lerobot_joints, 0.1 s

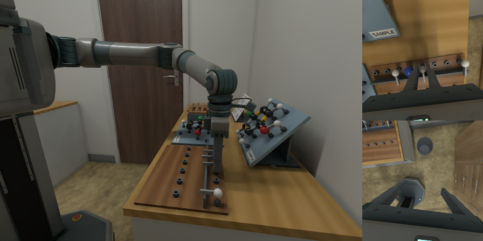R joints 122 41 -104 127 -66 83 -99, 453 -173 288, 0 0 -100, 0 -100 0, 128. L joints 88 28 -105 71 93 -75 58, 728 212 36, 0 0 -100, 26 -97 0, 25. Torso joints 658. Base. Camera 834 -285 337, -40 87 -29, 91 42 -2
{"right_j1.pos": 121.9, "right_j2.pos": 41.4, "right_j3.pos": -103.9, "right_j4.pos": 126.8, "right_j5.pos": -66.5, "right_j6.pos": 82.6, "right_j7.pos": -99.1, "right_grip.pos": 100, "left_j1.pos": 88.2, "left_j2.pos": 27.7, "left_j3.pos": -104.6, "left_j4.pos": 71.1, "left_j5.pos": 93.4, "left_j6.pos": -74.8, "left_j7.pos": 58.3, "left_grip.pos": 19, "t1.pos": 657.6, "forward.pos": 0.0, "left.pos": 0.0, "turn_left.pos": 0.0}

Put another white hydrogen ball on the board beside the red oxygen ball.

{"right_j1.pos": 121.9, "right_j2.pos": 41.4, "right_j3.pos": -103.9, "right_j4.pos": 126.8, "right_j5.pos": -66.5, "right_j6.pos": 82.6, "right_j7.pos": -99.0, "right_grip.pos": 100, "left_j1.pos": 88.2, "left_j2.pos": 27.7, "left_j3.pos": -104.6, "left_j4.pos": 71.2, "left_j5.pos": 93.4, "left_j6.pos": -74.8, "left_j7.pos": 58.3, "left_grip.pos": 13, "t1.pos": 657.6, "forward.pos": 0.1, "left.pos": 0.0, "turn_left.pos": 0.0}
